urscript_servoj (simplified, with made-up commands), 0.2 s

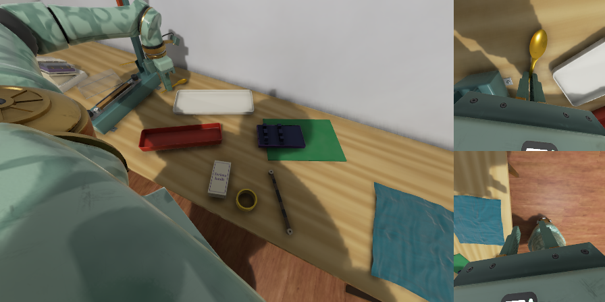R joints 136 96 -89 130 -130 140 -143, 402 -416 175, -1 0 -100, -81 -58 0, 40. L joints 93 93 -79 91 -117 95 -34, 461 593 19, -2 -1 -100, -6 -100 1, 5. Torso joints 72. Base. Camera 254 49 421, 36 37 -86, 72 -69 0
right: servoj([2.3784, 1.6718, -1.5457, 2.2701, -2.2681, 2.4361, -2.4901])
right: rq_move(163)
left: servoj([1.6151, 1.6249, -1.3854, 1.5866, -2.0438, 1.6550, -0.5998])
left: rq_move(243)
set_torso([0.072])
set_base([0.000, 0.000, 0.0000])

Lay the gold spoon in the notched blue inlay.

right: servoj([2.3781, 1.6717, -1.5463, 2.2694, -2.2679, 2.4350, -2.4901])
left: servoj([1.6399, 1.6328, -1.3184, 1.6256, -2.0995, 1.7782, -0.6550])
set_base([0.000, 0.000, 0.0002])
